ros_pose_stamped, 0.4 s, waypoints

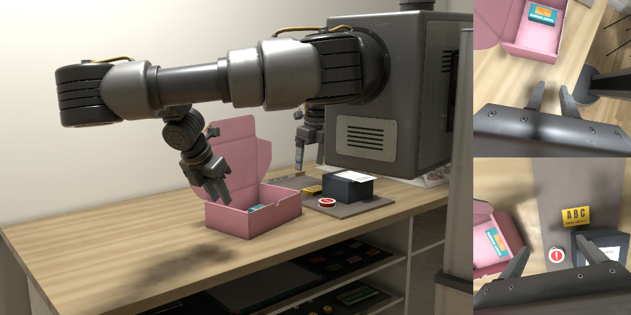R 499 -279 128, 14 0 -99, -4 -100 -1, 93. L 431 162 140, 2 -50 -87, -100 -4 0, 30. Base. Camera -383 914 492, 69 -69 -23, -71 -70 -3
right_pose: {position: {x: 0.4992, y: -0.2789, z: 0.1283}, orientation: {x: -0.997, y: 0.021, z: -0.068, w: 0.002}}
right_gripper: {position: 0.0926}
left_pose: {position: {x: 0.4311, y: 0.1620, z: 0.1398}, orientation: {x: 0.698, y: -0.668, z: 0.187, w: 0.180}}
left_gripper: {position: 0.0300}
base: {forward: 0.0000, left: 0.0000, turn_left: 0.000}

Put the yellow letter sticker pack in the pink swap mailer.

right_pose: {position: {x: 0.5274, y: -0.3574, z: 0.1124}, orientation: {x: -0.996, y: 0.082, z: -0.044, w: -0.002}}
left_pose: {position: {x: 0.4311, y: 0.1626, z: 0.1396}, orientation: {x: 0.698, y: -0.667, z: 0.187, w: 0.180}}
